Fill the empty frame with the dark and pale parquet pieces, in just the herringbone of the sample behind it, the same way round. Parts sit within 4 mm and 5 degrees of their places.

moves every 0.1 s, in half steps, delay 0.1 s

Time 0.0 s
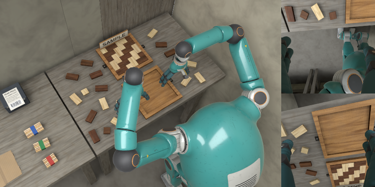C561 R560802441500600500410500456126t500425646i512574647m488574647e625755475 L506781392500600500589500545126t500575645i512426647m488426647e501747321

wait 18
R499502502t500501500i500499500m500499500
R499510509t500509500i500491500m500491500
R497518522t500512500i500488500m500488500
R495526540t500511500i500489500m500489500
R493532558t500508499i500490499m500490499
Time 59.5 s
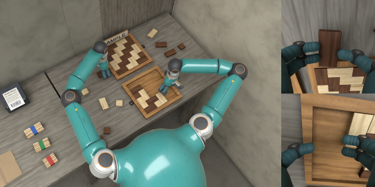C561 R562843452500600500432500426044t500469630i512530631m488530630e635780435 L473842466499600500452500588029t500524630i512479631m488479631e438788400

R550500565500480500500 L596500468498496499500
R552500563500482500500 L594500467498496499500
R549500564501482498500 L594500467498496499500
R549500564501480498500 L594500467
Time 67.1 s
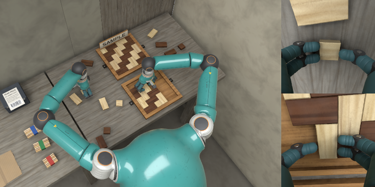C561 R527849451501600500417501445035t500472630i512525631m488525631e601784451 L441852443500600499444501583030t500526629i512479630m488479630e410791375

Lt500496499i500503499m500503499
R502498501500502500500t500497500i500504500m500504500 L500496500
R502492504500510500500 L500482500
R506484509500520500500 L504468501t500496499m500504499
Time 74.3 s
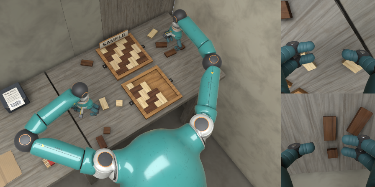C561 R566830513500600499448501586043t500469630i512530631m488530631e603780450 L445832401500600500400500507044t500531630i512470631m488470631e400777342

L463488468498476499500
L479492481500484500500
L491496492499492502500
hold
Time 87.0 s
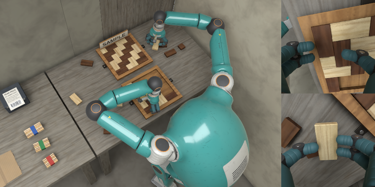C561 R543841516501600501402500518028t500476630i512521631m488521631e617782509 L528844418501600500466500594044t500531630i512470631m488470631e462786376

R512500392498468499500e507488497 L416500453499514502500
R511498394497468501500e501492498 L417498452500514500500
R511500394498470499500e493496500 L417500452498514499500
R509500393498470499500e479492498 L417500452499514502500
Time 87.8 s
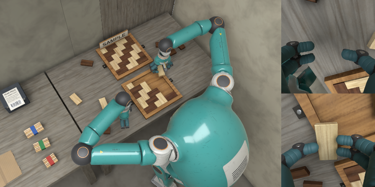C561 R548841470501600501404501471028t500476630i512521631m488521631e610779508 L492844397501600500486500599044t500531630i512470631m488470631e458784327

R509506407497470501500 L429504455499514502500
R509510422498470499500 L440506464499514502500
R506512444498474499500 L456508476499512502500
R504512465498480499500e471498493 L471510483500510500500
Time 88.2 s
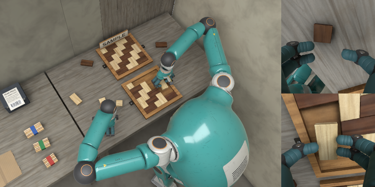C561 R550842451501600500413501451028t500476630i512521631m488521631e599779506 L477845388501600499496501600044t500531630i512470631m488470631e463782314

R501508484498488499500e486496496 L487506491
R501502496e497498498
Re502502501
hold
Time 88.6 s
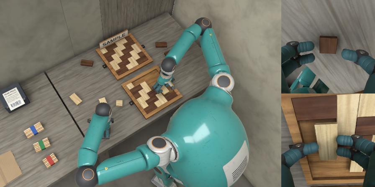C561 R551844448501600500417501444028t500476630i512521631m488521631e597779506 L474846386501600499500501600044t500531630i512470631m488470631e463782312

hold
hold
hold
R503508499501500503500
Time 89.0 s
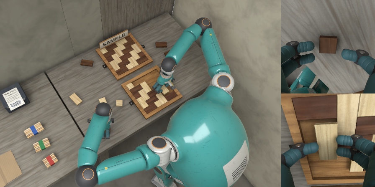C561 R551844448501600500417501444028t500476630i512521631m488521631e597779506 L474846386501600499500501600044t500531630i512470631m488470631e463782312

R503518499 L500502500
R503520499 L500510500501500503500
R501518498 L500520500501498503500t500497500i500501500
R498512496 L500524500t500495499i500502499m500502499
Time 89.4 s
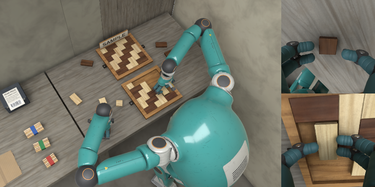C561 R551848448500600500417500444028t500476630i512521631m488521631e597781506 L474848386499600500499500600043t500530630i512470631m488470631e463782312

R497506493 L500522500t500494500i500504500m500504500
R499502494 L500516500i500505500m500505500
R501502496t500505497i500496498m500496498 L498508499i500505500m500505500
Rt500502499i500499499m500499499 Lt500498500i500505500m500505500
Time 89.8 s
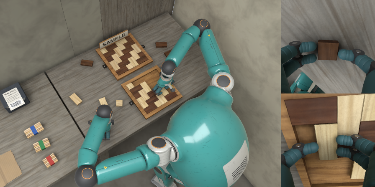C561 R551848447500600500417500444028t500475630i512521631m488521631e596782506 L474852386499600500499500600033t500525630i512475631m488475631e463784313

R500502500t500499500i500501500m500501500 Li500505500m500505500
Rt500498500i500503500m500503500 Lt500498500i500505500m500505500
R500500500t500496500i500504500m500504500 Lt500501499i500501499m500501499
Ri500506500m500505500 L500502500t500499498i500501499m500501499
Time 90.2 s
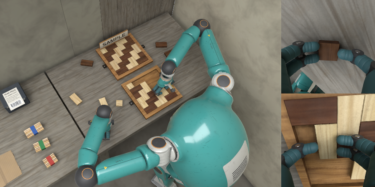C561 R551849447500600500417500444032t500474630i512523631m488523631e596782506 L474852386499600500499500600029t500525630i512479631m488478631e463783313

Rt500498500i500504500 Lt500498498
Lt500496499i500502500m500502500
Rt500501500
R499496502500504500500t500497500i500504500m500504500 L502492501i500503500
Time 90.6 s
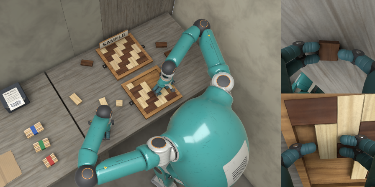C561 R551849447500600500417500444037t500472630i512527631m488526631e596782506 L474852386499600500499500600029t500524629i512478630m488478630e463784313

R499488504500510500500 L502478501
R497482512500516500500 L507466504500498500500t500496499i500504499m500504499
R493478524500524500500 L517460511500494500500i500505498
R489480541500528500500 L532464524500490500500t500495498m500505498e489494531
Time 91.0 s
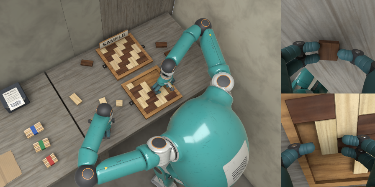C561 R550844451500600500410500457044t500469630i512530631m488530631e598780506 L477844388499600500496500600029t500524630i512479631m488479631e463782314

R488486554500530500500 L549474538500486500500e480500552
R484492564500530500500 L564484548498484499500t500493497i500505498e475504577
R484494567500528500500 L579494555498486499500
R484490567500528500500 L586500562500486500500
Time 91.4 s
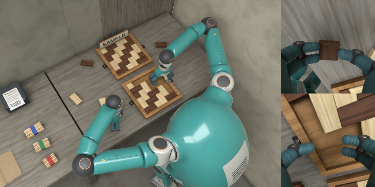C561 R547843462500600499403500475044t500469630i512530631m488530631e606780507 L489841397500600499486501599028t500524630i512479631m488479631e458783330

R484486564500530500500 L589500564500484500500
R484484564503530499500 L589500564501484498500
R484484564503528499500e517488499 L588500563501484498500
R483484565500528500500 L589500562501484498500
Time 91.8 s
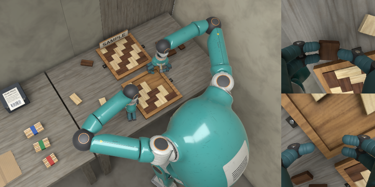C561 R543840477501600500400501497044t500469630i512530631m488530631e611779508 L509842411500600499475501597028t500524630i512479631m488479631e457786358

R483484565500528500500 L589500562500486500500e534492622
R486486565502530501500 L588500563500486500500
R486484565502530501500 L588500563501484498500
R484484564500528500500 L589500562501484498500
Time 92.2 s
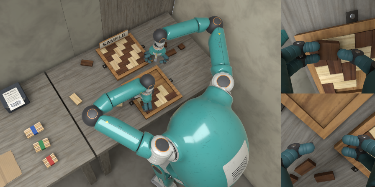C561 R540836491501600500402501520044t500469630i512530631m488530631e612778508 L528842425500600499464501593028t500524630i512479631m488479631e466785384

R484484564500528500500 L589500562501486498500
R484484564502530501500 L588500563500486500500
R484484564503530499500 L588502563500484500500
R484484559503528499500 L584504558501484498500
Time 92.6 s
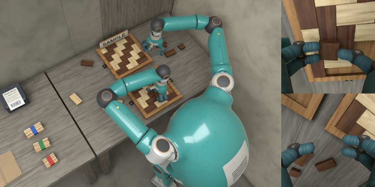C561 R536833505501600500409501541044t500469630i512530631m488530631e610778508 L547842439499600498453501588028t500524630i512479631m488479631e482784404

R486484553502528501500 L572508551503486499500
R489486541500526500500 L555510539503488499500
R494490527500522500500e492492497 L537512527501490498500
R494494516502514501500e497492498 L519510515501492498500
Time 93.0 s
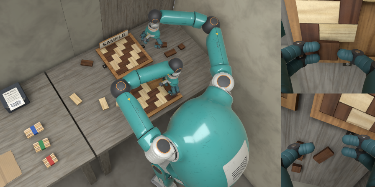C561 R534830514501600499418501557044t500469630i512530631m488530631e607778507 L560844448500600499445501584028t500524630i512479631m488479631e494785413

R497498505502506501500e496496499 L508504506
hold
L500500500
hold
L498504499502500497500
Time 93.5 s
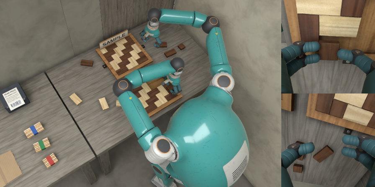C561 R534830515501600500420500560044t500469630i512530631m488530631e607777507 L561845449500600499444501583028t500524630i512479631m488479631e495785413

L496508499508500491500
L494512501509500489500
L496512499
L497508498
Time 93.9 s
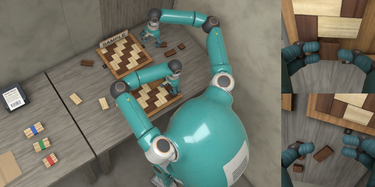C561 R533830515501600500420500560044t500469630i512530631m488530631e607777507 L560847449506600504444500583028t500524630i512479631m488479631e491787411

L495504497
L495502497499500502500
L498500499498500503500
L500500500496500507500
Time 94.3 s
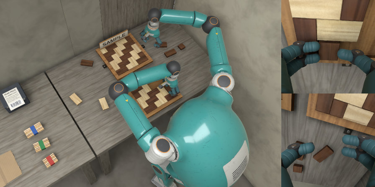C561 R534830515501600500420500560044t500469630i512530631m488530631e607777507 L560847448504600503444500583028t500524630i512479631m488479631e491787411

L502502501493500510500
L503506499494500508500
L502508497
L502508497
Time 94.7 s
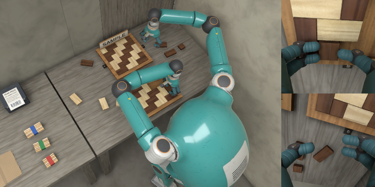C561 R534830515501600500420500560044t500469630i512530631m488530631e607777507 L560848448499600500444500583028t500524630i512479631m488479631e494787413

L502506497
Lt500497498i500503499m500502499
L500502500t500500499i500501500m500501500
Lt500502500i500498500m500498500
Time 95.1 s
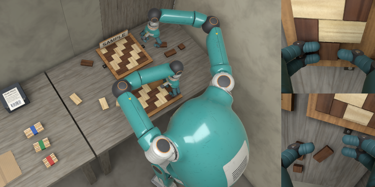C561 R534830515501600500420500560044t500469630i512530631m488530631e607777507 L560849448499600500444500583029t500524630i512479631m488479631e494787413

Lt500503500i500497500m500497500
Lt500504500i500494500m500495500
hold
Lt500501500i500497500
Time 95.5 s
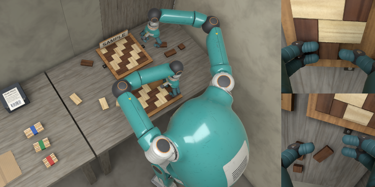C561 R534830515501600500420500560044t500469630i512530631m488530631e607777507 L560849448500600500444500583035t500527630i512475631m488475631e494787413

hold
L497496501500502500500t500503500i500496500m500496500
L493488500
L478482500500504500500
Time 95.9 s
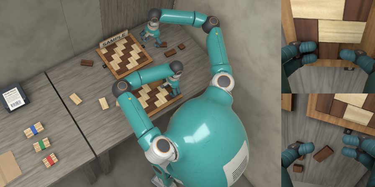C561 R534830515501600500420500560044t500469630i512530631m488530631e607777507 L559848448500600500445500583042t500530630i512471631m488472631e493787413

L457480503499506502500
L433482503500506500500
L410486505498506499500
L396490505498508499500
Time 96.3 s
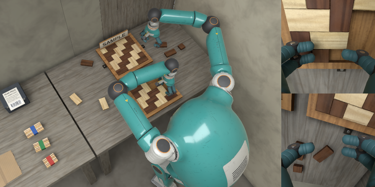C561 R534830515500600500420500560044t500469630i512530631m488530631e607777507 L549845448500600500448500585044t500531630i512470631m488470631e484786406

L392492507500508500500
L392490507502508501500
L392486507499506502500
L392484507499506502500e461490447
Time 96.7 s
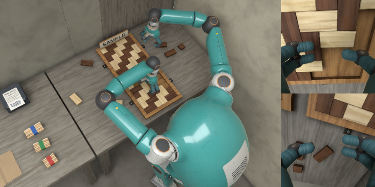C561 R534830515500600500420500560044t500469630i512530631m488530631e607777507 L522842449500600499453501588044t500531630i512470631m488470631e473786394

L393484505500508500500
L393484505500508500500
L393484505500506500500
L393484505501506503500
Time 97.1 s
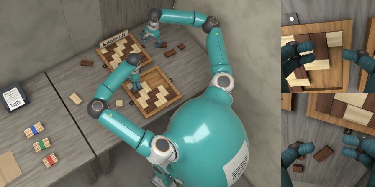C561 R534830515500600500420500560044t500469630i512530631m488530631e607777507 L501839450500600499458501591044t500531630i512470631m488470631e466785384

L392484507501508503500
L392484507500508500500
L393484505500506500500
L393484505500506500500
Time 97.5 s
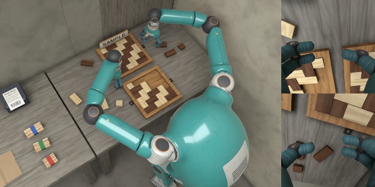C561 R534830515500600500420500560044t500469630i512530631m488530631e607777507 L475835452500600499463501593044t500531630i512470631m488470631e464785379

L393484505501508503500
L400484505501508503500
L413484507500506500500
L433488506500506500500
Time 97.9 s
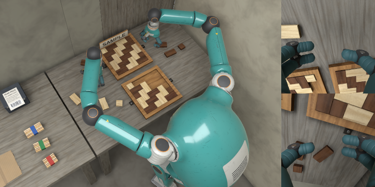C561 R534830515501600500420500560044t500469630i512530631m488530631e607777507 L453832453501600499468502595044t500531630i512470631m488470631e464784380

L455490503501506503500
L473494501501504503500
hold
hold
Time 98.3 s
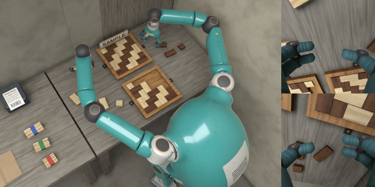C561 R534830515501600500420500560044t500469630i512530631m488530631e607777507 L446831453500600499471501596044t500531630i512470631m488470631e466783382

hold
hold
B500502498
B501505494
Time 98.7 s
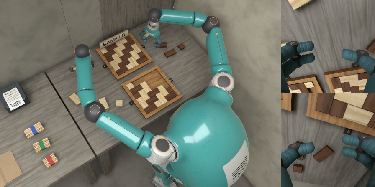C561 R534830515500600500420500560044t500469630i512530631m488530631e607777507 L446831453499600499471501596044t500531630i512470631m488470631e465783382

B503510487
B504516480
R497500501 B505522474
B507526469
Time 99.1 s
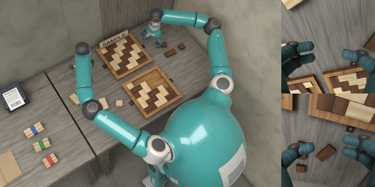C561 R537830514500600500424500565044t500469630i512530631m488530631e609777502 L446831458499600499477501597044t500531630i512470631m488470631e461783386

B508529464
B509532461
B509534458
B509535456
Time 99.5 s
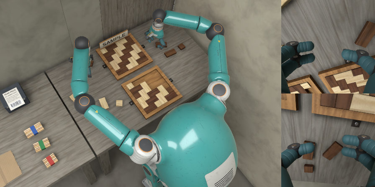C561 R542830513500600500432500574044t500469630i512530631m488530631e612777493 L444831469499600499489501599044t500531630i512470631m488470631e451783394

B510536456
B510535457
B509533458
B508531461
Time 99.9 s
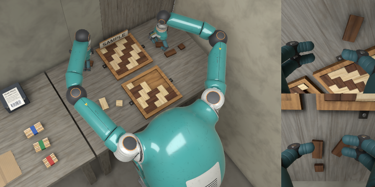C561 R547830511501600500443500582044t500469630i512530631m488530631e614777481 L445831479499600499502501600044t500531630i512470631m488470631e442783405

B508529465
B507525469
B505520475
B503515481
